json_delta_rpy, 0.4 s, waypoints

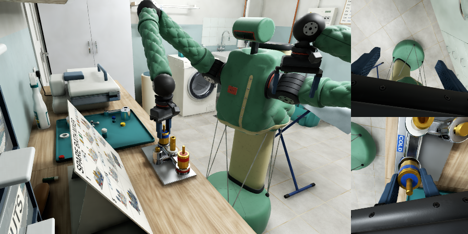R 696 -6 941, 0 0 -100, 100 9 0, 41. L 415 362 1157, -1 0 -100, 50 -86 0, 110. Base. Camera 1226 622 1384, -63 -66 -41, -73 68 2

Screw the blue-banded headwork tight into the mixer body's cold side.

{"right": {"position": {"x": 0.1, "y": 0.6, "z": -2.4}, "rotation": {"roll": -0.1, "pitch": 0.1, "yaw": -0.6}, "grip": 0.46}, "left": {"position": {"x": 0.7, "y": -0.6, "z": 0.0}, "rotation": {"roll": 0.1, "pitch": 0.0, "yaw": 0.0}}}
